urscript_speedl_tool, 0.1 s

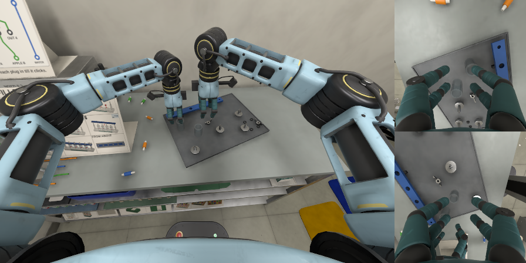R 36 361 384, 0 100 -1, 9 -1 -100, 38, tips 19 -27 131, 19 27 131, -19 27 131, -19 -27 131. L -89 424 409, 0 100 -2, -9 2 100, 38, tips 19 27 131, 19 -27 131, -19 -27 131, -19 27 131. Base. Head 0 52. Camera 553, 0 79 61, 100 0 0

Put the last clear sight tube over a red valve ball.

speedl(in_tool([0.003, -0.007, -0.003, 0.00, 0.00, 0.00]), a=5) # right
rq_move(167) # right
set_thumb([0.000, 0.000, 0.000]) # right
set_index([0.000, 0.000, 0.000]) # right
set_middle([0.000, 0.000, 0.000]) # right
set_ring([0.000, 0.000, 0.000]) # right
speedl(in_tool([-0.013, 0.072, 0.069, 0.00, 0.00, 0.00]), a=5) # left
rq_move(169) # left
set_thumb([0.000, 0.000, 0.000]) # left
set_index([0.000, 0.000, 0.000]) # left
set_middle([0.000, 0.000, 0.000]) # left
set_ring([0.000, 0.000, 0.000]) # left
set_base([0.000, 0.000, 0.00])
set_head([0.00, 0.00])
